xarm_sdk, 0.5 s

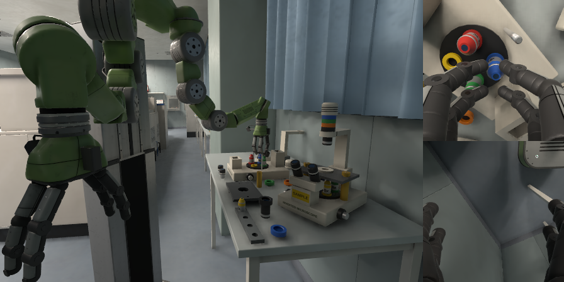R 232 -446 1007, 0 0 -100, 0 100 0, 126, tips 18 -74 147, 18 74 147, -18 74 147, -18 -74 147. L 328 549 923, 0 0 -100, 31 95 0, 12, tips 19 14 147, 18 -14 146, -18 -14 146, -18 14 147. Base. Camera 530 -648 1195, -38 91 -17, 93 38 -2
right.set_servo_cartesian([232.2, -445.6, 1006.8, 180.0, -0.1, 180.0])
right.set_gripper_position(850)
right.move_thumb(18.4, -73.8, 146.7)
right.move_index(18.4, 73.6, 146.7)
right.move_middle(-18.4, 73.6, 146.7)
right.move_ring(-18.4, -73.6, 146.7)
left.set_servo_cartesian([327.5, 548.6, 922.7, 179.9, -0.2, 162.0])
left.set_gripper_position(80)
left.move_thumb(18.7, 13.7, 146.8)
left.move_index(18.4, -14.1, 146.4)
left.move_middle(-18.4, -13.8, 146.5)
left.move_ring(-18.4, 13.9, 146.7)
base.move(0.0, 0.0, 0.0)

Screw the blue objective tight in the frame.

right.set_servo_cartesian([232.3, -445.4, 1006.8, 180.0, -0.1, 180.0])
left.set_servo_cartesian([328.0, 548.9, 922.0, 179.9, -0.3, 228.7])
left.set_gripper_position(82)
left.move_thumb(18.8, 13.8, 146.5)
left.move_index(18.4, -14.5, 146.2)
left.move_middle(-18.4, -13.8, 146.2)
left.move_ring(-18.4, 13.5, 146.5)
base.move(0.1, -0.1, 0.0)
